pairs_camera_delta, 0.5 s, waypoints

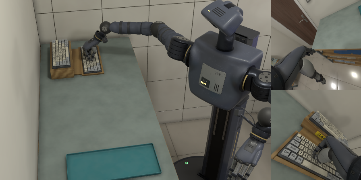R -272 -188 2301, -1 80 61, -98 10 -15, 0, tips 14 39 124, 17 50 125, 6 43 72, -9 40 64, -21 39 58. L 375 289 1378, -1 80 61, 68 -44 59, 96, tips 15 12 123, 21 -106 124, 4 -106 125, -13 -107 122, -28 -104 102. Base. Camera 1284, 1 -80 -61

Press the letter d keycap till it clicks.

R: position x=+0 y=-8 z=-5 rotation rx=-0.1 ry=-0.3 rz=-0.7 thumb thumb_x=+1 thumb_y=+3 thumb_z=+0 index index_x=+0 index_y=-1 index_z=+0 middle middle_x=+0 middle_y=+0 middle_z=+0 ring ring_x=+0 ring_y=+0 ring_z=+0 little little_x=+0 little_y=+0 little_z=+1 | L: position x=-1 y=-1 z=+0 rotation rx=-0.1 ry=+0.0 rz=+0.0
